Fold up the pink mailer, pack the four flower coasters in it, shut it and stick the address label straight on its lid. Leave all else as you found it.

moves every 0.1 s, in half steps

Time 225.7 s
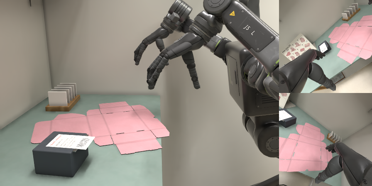C516 R512539497500600500401500512096t515488623i521606624m504606625r487607622l472604602e545498573 L524539412500600500599500488096t515512623i521394624m504394625r487393622l472396602e585536356

R502498501 L502498501
hold
L497500501502500501500
R503498504 L489504499506498501500
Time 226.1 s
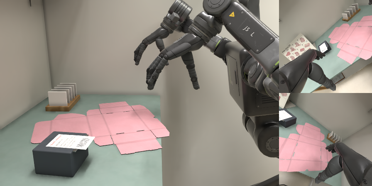C516 R511539497500600500401500512096t515488623i521606624m504606625r487607622l472604602e545498573 L523540412500600502599500488096t515512623i521394624m504394625r487393622l472396602e585537356

L479512498509496500500
L468520498512496499500e479538506
L458526499515496501500e468554511
L450530507517496502500e462562515
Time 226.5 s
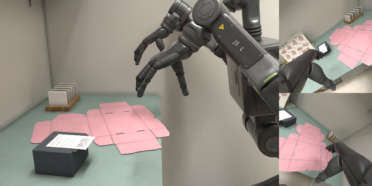C516 R512539497500600500401500512096t515488623i521606624m504606625r487607622l472604602e545498573 L515545412500599512600501491096t515512623i521394624m504394625r487393622l472396602e581544357

L442538514516496499500e455562520
L436542526516498499500e447562527
L432546543514502498500e439562534
L429548559512504499500e430556543
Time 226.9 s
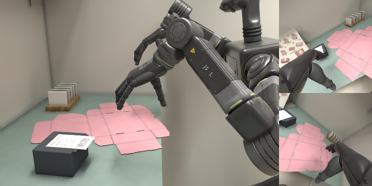C516 R511539497500600500401500512096t515488623i521606624m504606625r487607622l472604602e545498573 L501555419502597523600500492096t515512623i521394624m504394625r487393622l472396602e570558363

L427546576507506499500e423550552
L430542588504508502500e423538558
L436536602500512504500e424526565
L443530612496514505500e424516569
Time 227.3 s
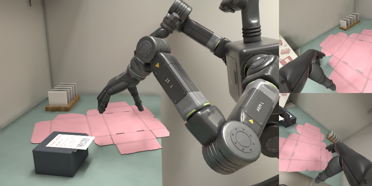C516 R511538497500600500401500512096t515488623i521606624m504606625r487607622l472604602e545498573 L485565439504597525599500484096t515512623i521394624m504394625r487393622l472396602e552566376

L452522617492514507500e425504570
L461516615488514510500e432498571
L469510609486516511500e440492568
L477504598485514513500e449484562
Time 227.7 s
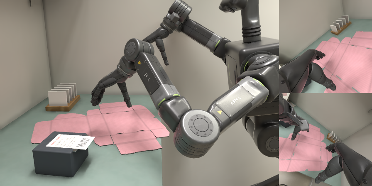C516 R511539497500600500401500512096t515488623i521606624m504606625r487607622l472604602e545498573 L476568462500599515596504472096t515512623i521394624m504394625r487393622l472396602e536565391

L485502586488512512500e460484554
L491500573489510513500e468484547
L495498555490508511500e476486535
L497498538492506507500e483490525
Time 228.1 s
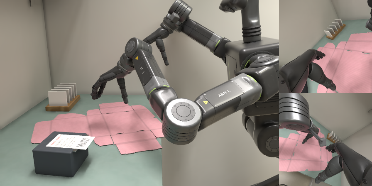C516 R512539497500600500401500512096t515488623i521606624m504606625r487607622l472604602e545498573 L473569476493600506593508465096t515512623i521394624m504394625r487393622l472396602e529562402

L499498520
hold
L502498501
L502496501
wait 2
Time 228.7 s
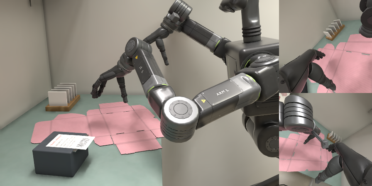C516 R511539497500600500401500512096t515488623i521606624m504606625r487607622l472604602e545498573 L473569478493600505593509464096t515512623i521394624m504394625r487393622l472396602e527561404

hold
L504496502
hold
L504496502
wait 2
R504496502 L502494501
R504482500e500496500 L504482502499500502500e505498509
